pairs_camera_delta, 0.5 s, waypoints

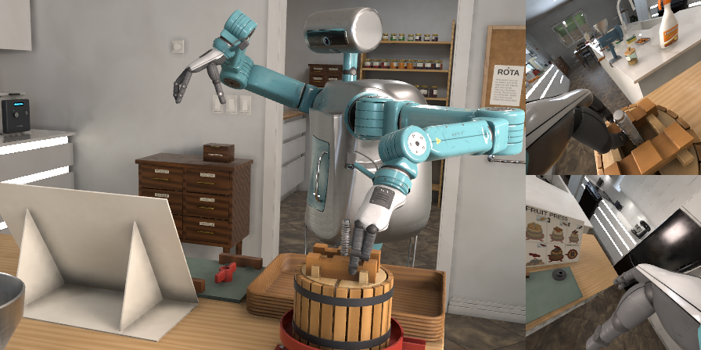R -167 -203 1581, -3 98 17, -99 -1 -14, 96, tips 15 -12 123, 21 106 124, 4 106 125. L 154 149 985, -25 94 25, 29 -18 94, 9, tips 16 -30 124, 15 -64 125, 7 -45 63. Base. Camera 506, 3 -98 -18

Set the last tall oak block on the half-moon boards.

R: position x=+0 y=+0 z=+0 rotation rx=+0.0 ry=-0.1 rz=+0.1 | L: position x=+0 y=+2 z=+1 rotation rx=-0.1 ry=+1.5 rz=+0.3 grip=-9 thumb thumb_x=+0 thumb_y=-6 thumb_z=-2 index index_x=+1 index_y=+6 index_z=-2 middle middle_x=+0 middle_y=+0 middle_z=+0 | base forward=+0 left=+0 turn_left=+0.0
